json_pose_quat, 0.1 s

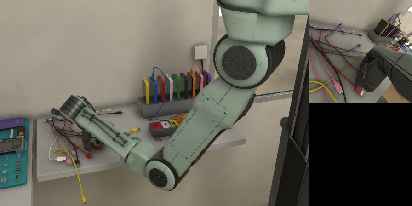R 480 -413 858, 10 -6 -99, -56 -83 0, 5, tips 23 39 129, 24 74 131, 8 52 90, -13 48 80. Camera 285 672 1612, -2 -88 -47, -100 2 -1
{"arm": {"position": [0.480, -0.413, 0.858], "rotation": [0.015, 0.954, -0.295, 0.056], "gripper": 0.005, "thumb": [0.023, 0.039, 0.129], "index": [0.024, 0.074, 0.131], "middle": [0.008, 0.052, 0.090], "ring": [-0.013, 0.048, 0.080]}}

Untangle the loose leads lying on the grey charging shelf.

{"arm": {"position": [0.484, -0.416, 0.849], "rotation": [0.015, 0.954, -0.294, 0.058], "gripper": 0.006, "thumb": [0.022, 0.038, 0.128]}}
